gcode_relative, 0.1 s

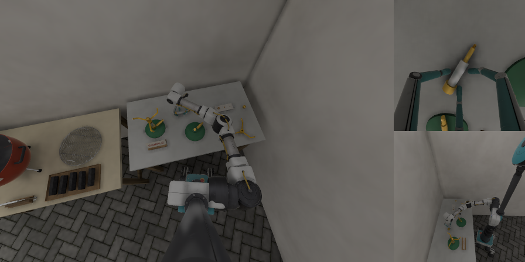R 625 179 26, -3 6 -100, -95 -33 1, 50, tips 0 -32 200, 27 16 200, -27 16 200. Base. Camera 80 2 1029, 36 2 -93, 6 -100 0

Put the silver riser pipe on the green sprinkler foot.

G91 G1 X0.0 Y0.0 Z0.0 A0.0 B0.0 C0.0 S50.7
